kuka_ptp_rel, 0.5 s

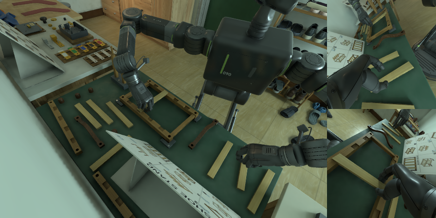R joints 85 97 -83 124 112 -62 -52, 326 -347 46, -5 -9 -99, 32 94 -10, 21, tips 15 27 125, 23 63 125, 6 62 125, -10 43 56, -22 42 51. L joints 83 56 -76 116 104 -64 -40, 408 136 52, 0 0 -100, 5 100 0, 36, tips 15 -21 124, 24 -73 125, 7 -73 125, -10 -41 66, -22 -39 60. Torso joints 174. Base. Camera 793 -96 635, -63 -21 -75, -39 92 7

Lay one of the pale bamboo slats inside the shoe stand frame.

R: PTP_REL {A1 -0.53, A2 2.36, A3 -1.93, A4 -1.73, A5 6.26, A6 3.10, A7 -7.34}
R: GRIP(6.5)
R: SET_middle({middle_x -0.9, middle_y 0.0, middle_z -0.2})
L: GRIP(36.3)
